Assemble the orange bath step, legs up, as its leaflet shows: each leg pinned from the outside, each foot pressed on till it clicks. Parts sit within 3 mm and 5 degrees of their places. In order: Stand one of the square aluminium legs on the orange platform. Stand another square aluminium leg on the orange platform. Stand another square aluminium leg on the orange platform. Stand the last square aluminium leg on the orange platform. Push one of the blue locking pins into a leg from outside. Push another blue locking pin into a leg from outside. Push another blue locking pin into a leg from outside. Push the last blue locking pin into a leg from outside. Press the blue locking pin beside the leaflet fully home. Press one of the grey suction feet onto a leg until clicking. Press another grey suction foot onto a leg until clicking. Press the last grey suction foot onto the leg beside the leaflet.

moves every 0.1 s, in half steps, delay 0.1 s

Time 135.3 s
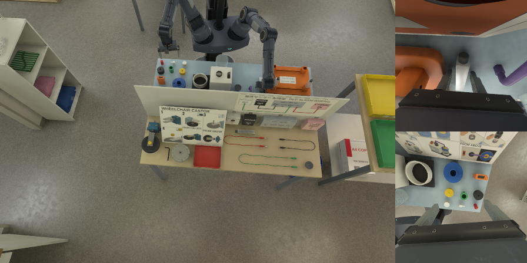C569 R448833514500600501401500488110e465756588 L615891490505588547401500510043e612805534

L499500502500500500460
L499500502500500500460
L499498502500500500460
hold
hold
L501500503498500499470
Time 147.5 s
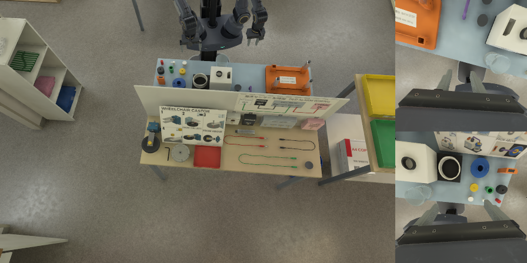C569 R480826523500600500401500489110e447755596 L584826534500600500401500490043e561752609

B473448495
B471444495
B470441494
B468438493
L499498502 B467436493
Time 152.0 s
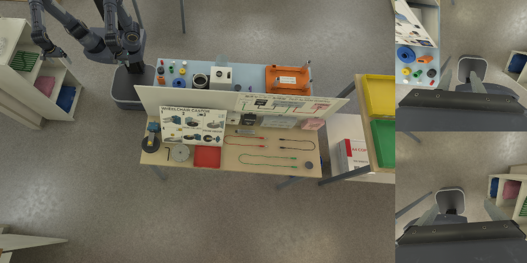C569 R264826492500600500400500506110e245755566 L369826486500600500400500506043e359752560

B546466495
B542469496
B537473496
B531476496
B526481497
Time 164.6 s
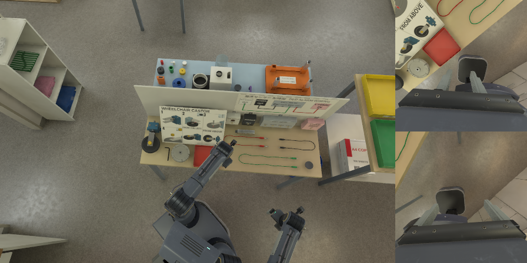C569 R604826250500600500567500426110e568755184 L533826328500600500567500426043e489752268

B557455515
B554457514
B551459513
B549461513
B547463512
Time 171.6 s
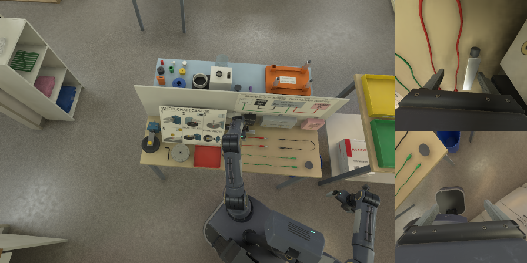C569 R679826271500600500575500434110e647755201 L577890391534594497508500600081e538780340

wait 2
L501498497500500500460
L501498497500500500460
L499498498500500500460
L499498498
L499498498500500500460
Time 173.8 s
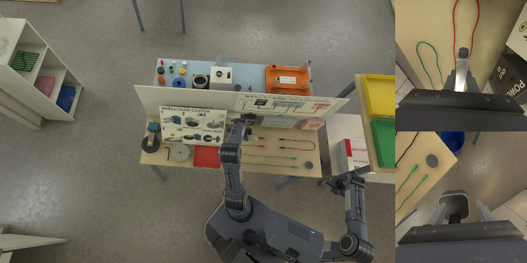C569 R679844296500600500574500433072e650758229 L578867377533594496519497598024e534765321

R500560580500504500500 L515472472505536502500
R500558580 L514472475506538504500
R500558580 L513472473506538504500
R500562580503502501500 L513472473506538504500
R500560580 L514472475506536504500
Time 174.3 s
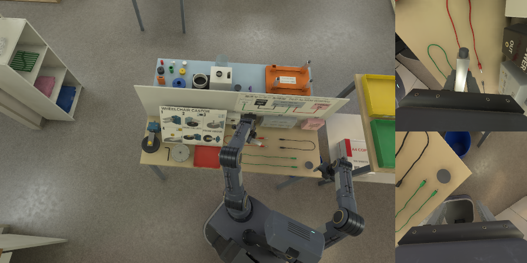C569 R679862320499600499572500431072e653769252 L582860369527596491554493584024e533762316

R501558578502502499500 L514472475507536501500
R501562573502502499500 L513472473507538501500
R500562563502502499500 L513472473506538504500
R500556540 L516472474506538504500
R500546518 L514472475506536504500
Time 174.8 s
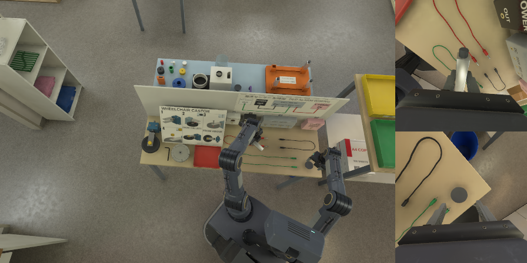C569 R679878336500600499571500430072e655784269 L586853363521597488579490561024e533761313

R501526502 L512472474506536504500
L513470473506538504500
L514472475507538501500
L514472475507538501500
L513472473506538504500
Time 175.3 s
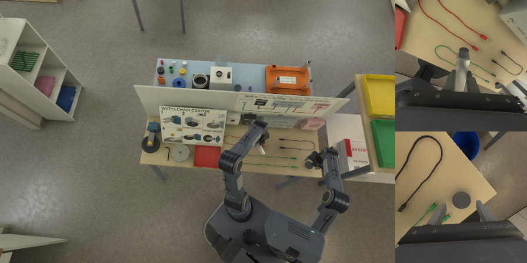C569 R679880336500600500571500430072e655785271 L589847358516598488594489533024e532759309

L514472475506536504500
L514472475506536504500
R499498498 L514472475505536502500
L514472475507538501500
L512472476508538503500
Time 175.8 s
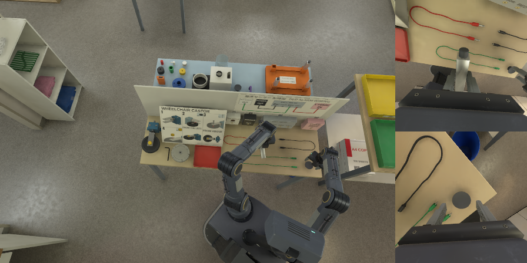C569 R679880336500600500571500430072e655785271 L593839351509599490599491496024e532758307

L512472476506536504500
L515472477506536504500
L515472477506538504500
L512474476506538504500
L514474475505536502500
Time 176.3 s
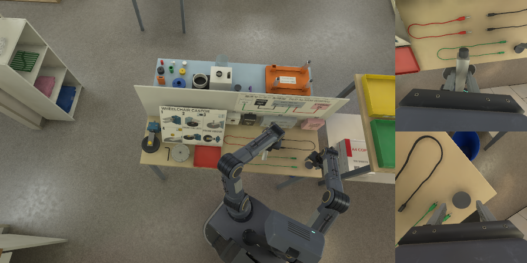C569 R679880336500600500571500430072e655785271 L596833346503600494594495465024e532758305

L515472477507536501500
L515472477508538503500
L513474478508536503500
L511478481505528502500
L506484486503520501500
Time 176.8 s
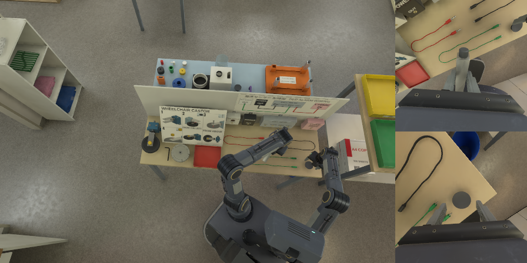C569 R679880336500600500571500430072e655785271 L600827341500600499579499438024e532757304

L504490491
L502496495500504500500
hold
hold
R501514497
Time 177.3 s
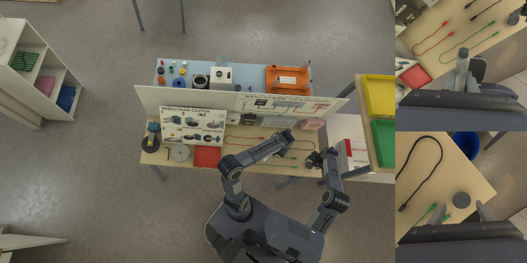C569 R679880336500600500571500430072e655785271 L601826340500600500575499434024e532757304

R501530497
R501540497
R499538498
R498534496
R500530496
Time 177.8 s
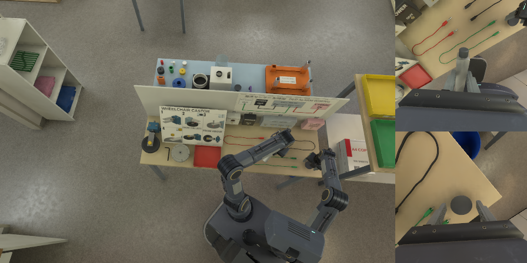C569 R679890336500600500571500430072e656789273 L600826341500600499575499434024e532757304

R501516497
hold
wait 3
R501498497500502500460
R499498498500502500460
R499498498500500500460
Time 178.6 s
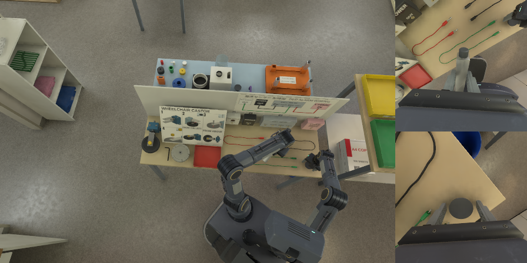C569 R680892336500600500571500429072e656790274 L600826340500600499575499434024e532757304

R499500498500500500460
R501500497500500500460
R501500497502500499490
R500484496502500499490
R500456496500500500490
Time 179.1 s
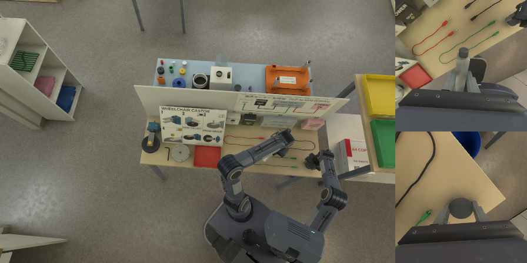C569 R680891335500600500571500430052e656790273 L600826341500600499575499434024e532757304

R499428485
R499414462500498500500
R498416438
R497422423500498500500
R498426416
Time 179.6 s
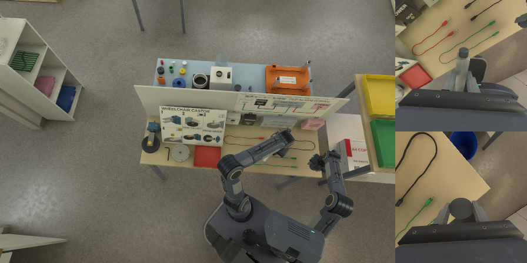C569 R680873327500600501572500430052e654775260 L600826340500600499575499434024e532757304

R499426413498498501500
R501428412498498501500
R498426411498498501500
R497424410500498500500
R498426411500496500500
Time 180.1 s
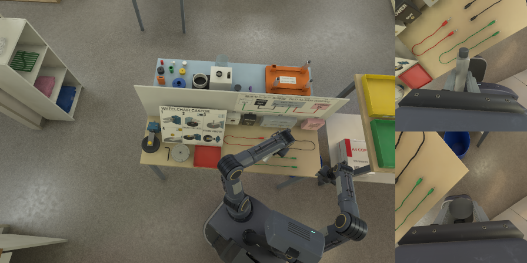C569 R679852302500600501573501432052e652760236 L601826340500600499575499434024e532757304

R500426411
R499426413498498501500
R498428416
R498428416497498499500
R499436422
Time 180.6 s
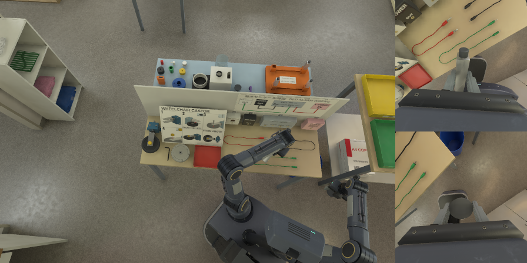C569 R679835282500600501574501433052e648755210 L601826340500600499575499434024e532757304

R500448437498498501500
R498468461
R498486483
hold
R499498498
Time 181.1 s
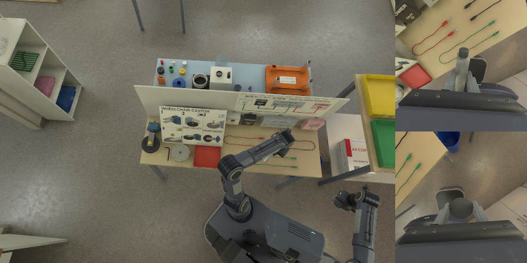C569 R679826271500600500575500434052e647755201 L601826340500600500575500434024e532757304

hold
B499500499
B496502497
B491504493
B485506488
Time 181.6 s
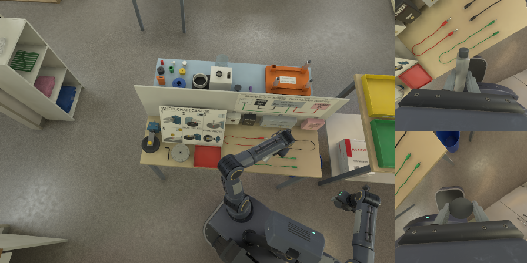C569 R679826270499600500575500434052e645755199 L601826340500600499575500434024e531757303

B480508484
B475510481
B470512477
B466513474
B462516470
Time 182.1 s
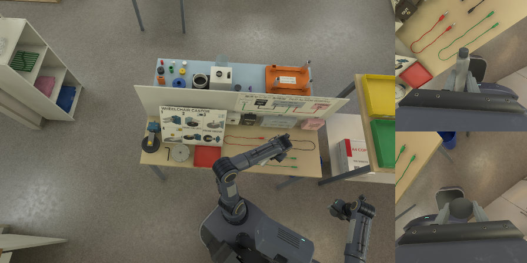C569 R667826255500600500569500428052e629755188 L595826331500600500570500428024e523757300

B458518466
B453520462
B450521460
B446523457
B444524455
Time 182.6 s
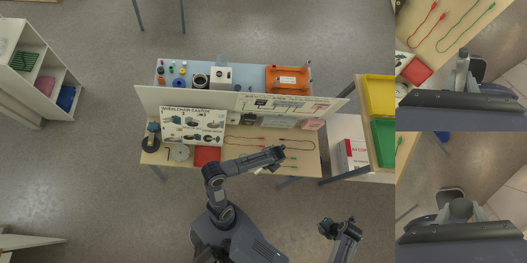C569 R648826233500600500560500420052e598755170 L585826318500600500560500420024e508757296

B439526452
B437527450
B435528448
B434529447
B430531444
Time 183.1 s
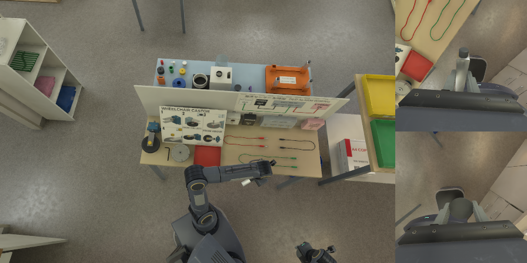C569 R615826207500600500545500411052e552755153 L568826301500600500545500411024e488757293

B431531445
B431530445
B430531444
R497498501 B430531444
L497498501 B428532443
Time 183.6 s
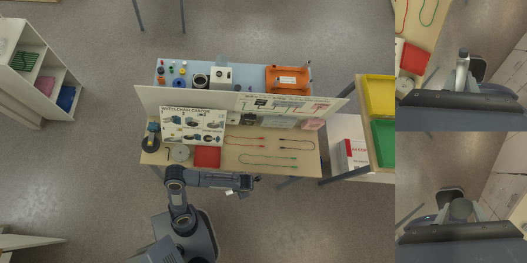C569 R572826185500600500526500403052e500755144 L545826286500600500526500403024e465757295

B428532442
B429531443
B433529447
B434529447
B436528449
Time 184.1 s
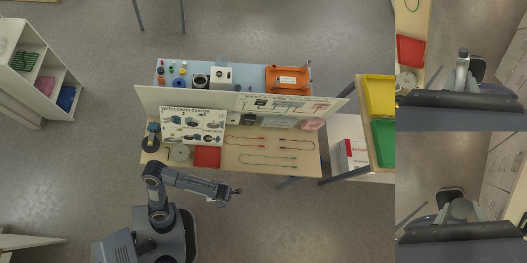C569 R520826171500600500504500400052e447755146 L517826276500600500504500400024e443757301

B437527450
B440526453
B444525455
B446523457
B449521459
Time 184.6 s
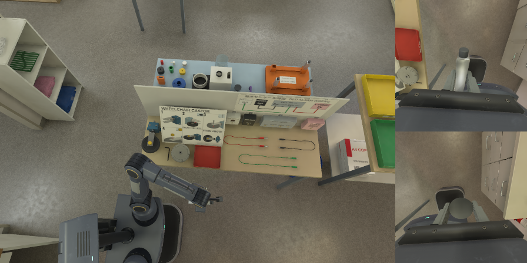C569 R484826168500600500488500401052e403755157 L496826272500600500488500401024e426757309

B455519464
B458518466
B463516471
B466514473
B471512477
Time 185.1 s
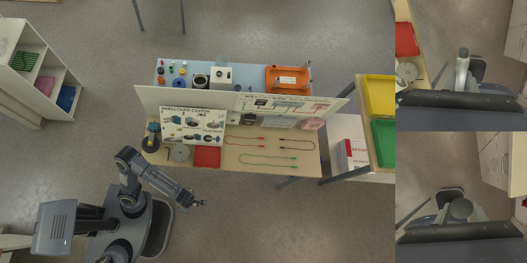C569 R452826171500600500475500403052e375755168 L478826272500600500475500403024e415757317

B476510481
B481507485
B486505489
B491503493
B495502497
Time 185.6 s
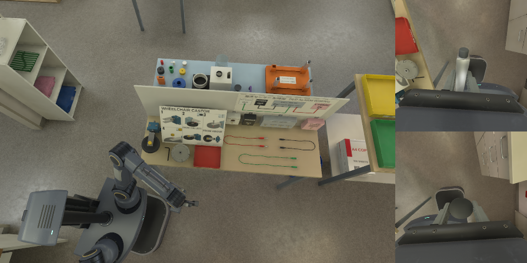C569 R440826172500600500470500405052e362755174 L471826272500600500471500404024e410757320

B497502498
B494503495
B488504491
B482506487
B478509483
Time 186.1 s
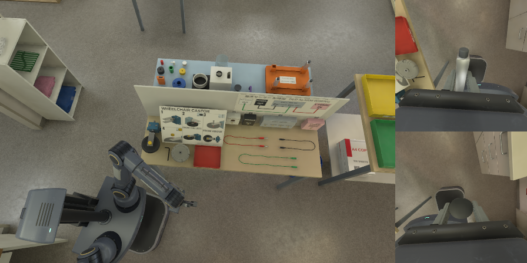C569 R435826173500600500468500405052e356755177 L469826273499600500469500405024e407757322

B473511478
B468513475
B463515472
B459517468
B454519464
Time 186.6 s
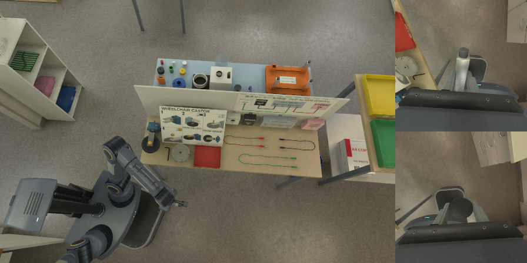C569 R412826179500600500459500409052e335755190 L455826275500600500459500409024e400757330

B451520462
B447522459
B445523457
B440525454
B438526452
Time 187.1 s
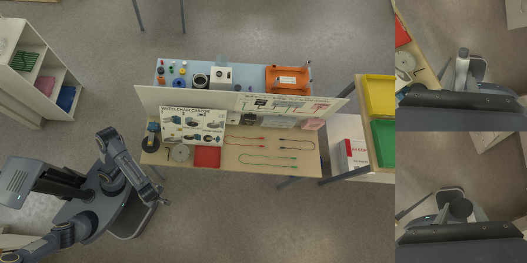C569 R381826191500600500447500415052e303755215 L437826280500600500447500415024e389757344

B435528450
B434529448
B433529447
B431530446
B428531444
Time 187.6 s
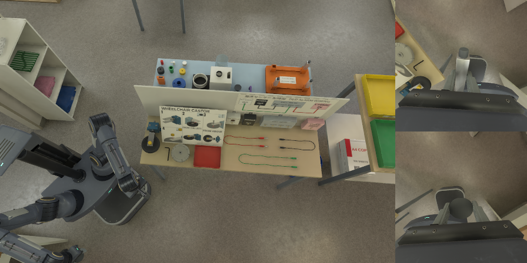C569 R339826217500600501430500428052e270755253 L412826292499600500431500428024e378757363

B429531444
B428531444
B428531444
B430530446
B432530446
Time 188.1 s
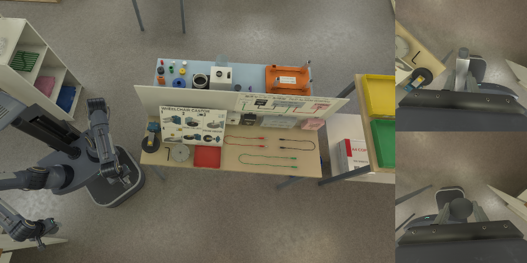C569 R303826251500600500417500444052e243755300 L389826310500600500418500443024e371757386

B433529448
B433529447
B435527450
B438527451
B441525454
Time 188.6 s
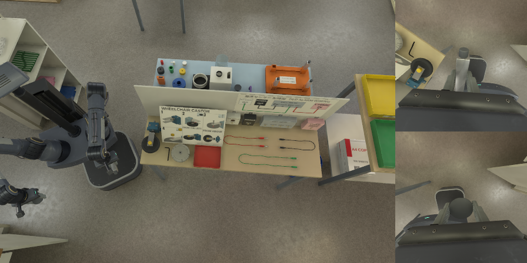C569 R279826284500600500409500458052e227755346 L374826328500600500409500458024e369757407

B443524456
B448522460
B452520462
B455519464
B460516469
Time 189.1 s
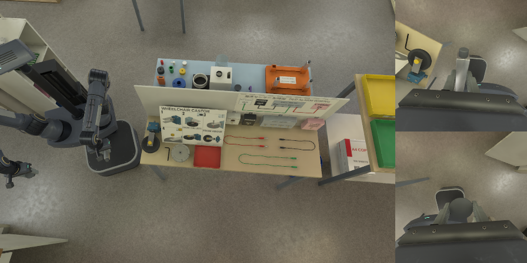C569 R262826316500600500404500472052e221755385 L363826345499600500404500472024e370757424

B464514473
B469512477
B473511479
B478509483
B484506488
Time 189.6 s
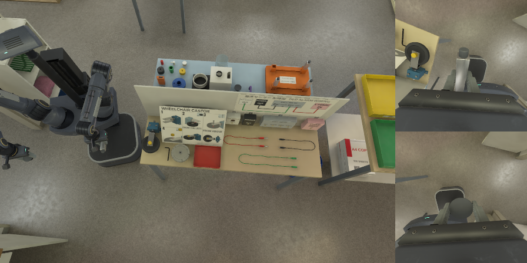C569 R255826337500600500402500481052e220755407 L358826357500600500402500481024e371757434

B489504491
B494502495
B496501498
B492501498
B484503495
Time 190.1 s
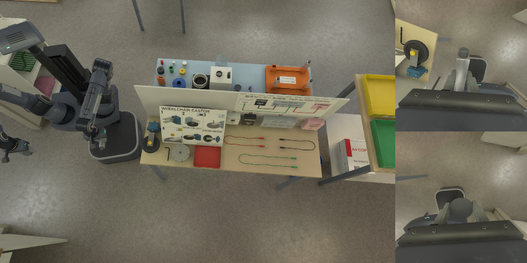C569 R253826343500600501401500484052e219755413 L357826360499600500401500483024e372757437

B474504492
B466506490
B459507488
B452508485
B445509483
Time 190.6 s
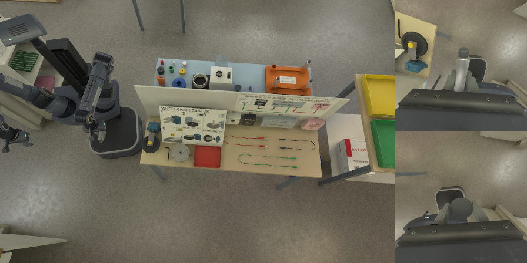C569 R249826363500600500401500487052e218755434 L353826376499600500401500487024e371757452

B439510482
B435511480
B432512479
B429513478
B428513478
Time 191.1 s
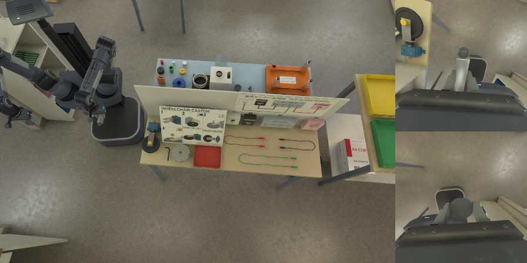C569 R244826401500600500400500495052e218755474 L349826407500600500400500494024e372757481

B427513478
B427512478
B430512479
B433512479
B437511481
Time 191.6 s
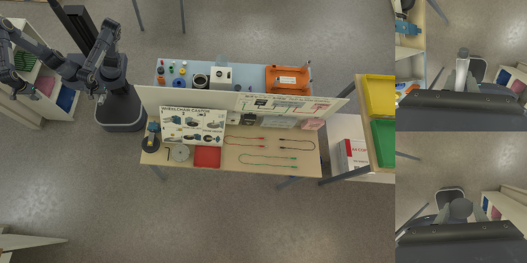C569 R241826439500600500400500502052e221755517 L346826437500600500400500501024e375757512

B442510482
B447509484
B455507486
B462506489
B469505491
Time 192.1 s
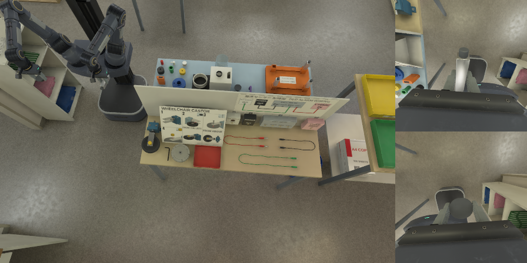C569 R241826470500600500400500508052e226755547 L346826462499600500400499507024e379757533

B477504493
B486502495
B494501498
B495503500
B489508501
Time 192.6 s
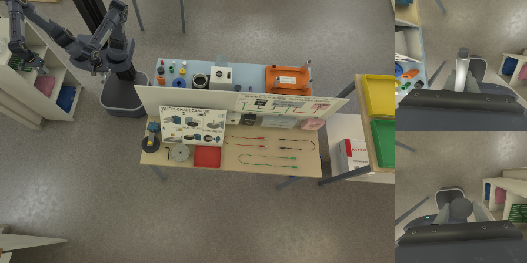C569 R242826479500600500400500510052e227755555 L346826469500600500400500509024e381757539

B480515502
L505496509498500500500 B473520502
B465525502
B460529503
B453534503
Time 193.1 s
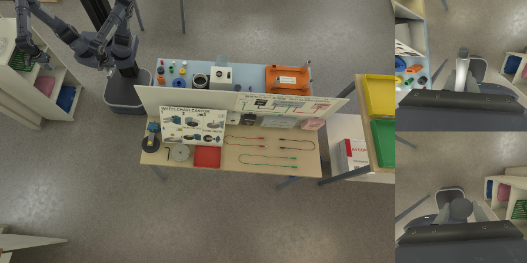C569 R253826491500600500400500509052e240755569 L357826482500600500400500509024e393757554

B449536504
B446539504
B444540504
B443541504
B443541504
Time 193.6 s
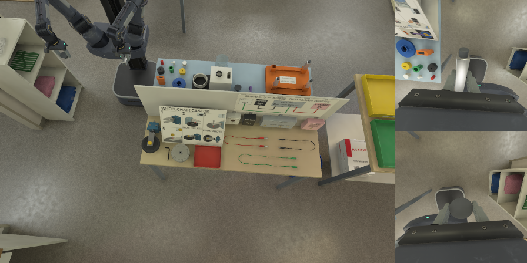C569 R279826519500600500400500507052e263755595 L384826511500600500400500507024e416757582

B443541504
B444540503
B449537503
B454533503
B459529503
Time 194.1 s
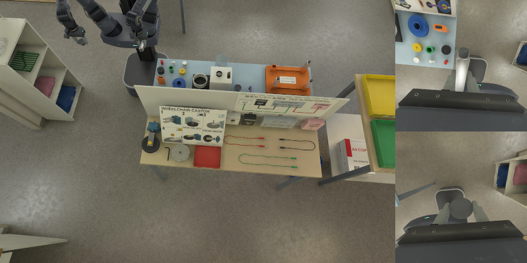C569 R302826545500600500400500506052e285755620 L407826538500600500400500506024e438757609

B464525503
B473520502
B479515501
B488509501
B495504501
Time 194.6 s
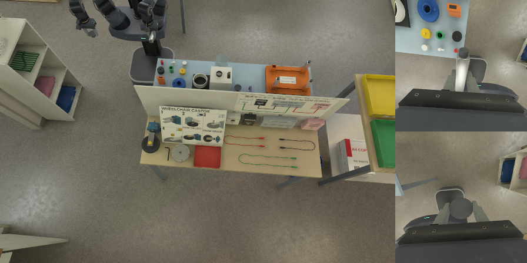C569 R313826557500600500400500506052e295755632 L418826551500600500400500505024e449757622

B500507502
B501515503
B501525505
B502534508
B502543510
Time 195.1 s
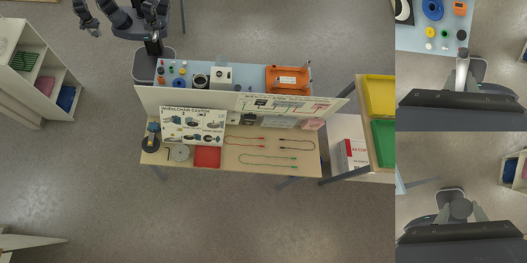C569 R321826556501600500400500504052e305755630 L426826551500600500400500504024e459757623

B502552512
B502558513
B502564514
B502567515
B502570516
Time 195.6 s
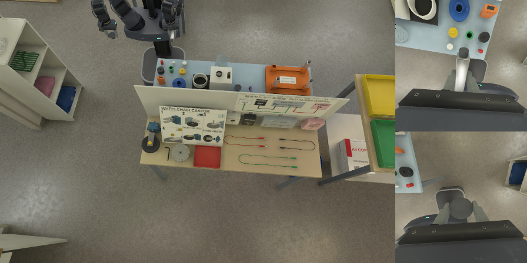C569 R359826551500600500400500499052e337755625 L464826552500600500400500499024e491757625

B502572517
B502572517
B502569516
B503568515
B502563514
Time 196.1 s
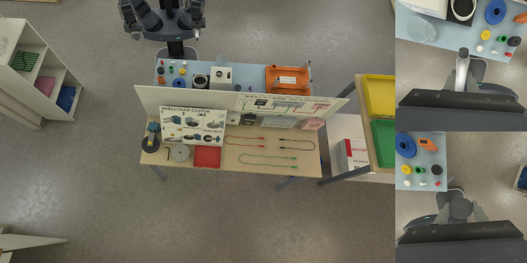C569 R402826548500600500400500493052e375755621 L507826555500600500400500493024e529757630

B502556513
B502549511
B502541509
B501533508
B501524506
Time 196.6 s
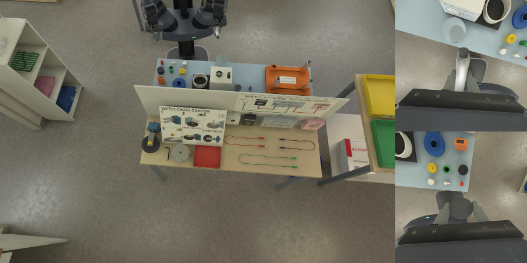C569 R429826547500600500401500490052e401755619 L533826558500600500401500489024e554757634

B500514503
hold
hold
hold
hold
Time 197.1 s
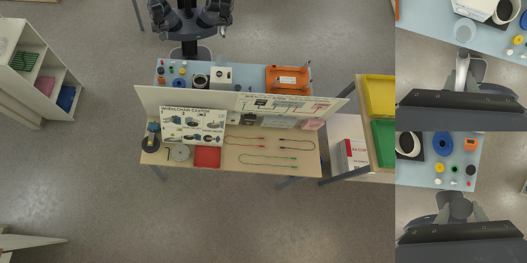C569 R434826547500600500401500489052e404755619 L538826559500600500401500488024e558757635

hold
hold
hold
L524506492492502499500
L555514480484504498500
